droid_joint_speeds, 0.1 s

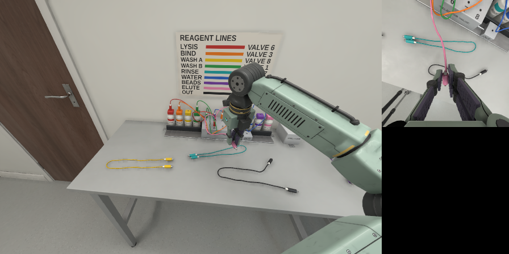R joints 72 105 -67 111 104 -100 -162, 672 -109 1008, 17 -5 -98, 41 -91 11, 13. Torso joints 618. Base. Head 6 36. Camera 243 9 1364, 81 8 -58, 10 -100 0

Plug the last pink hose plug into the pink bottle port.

[0.31, 0.00, 0.38, -0.06, -0.35, 0.27, 0.02, 1.00, 0.011, 0.000, 0.000, 0.00, 0.00, 0.00]
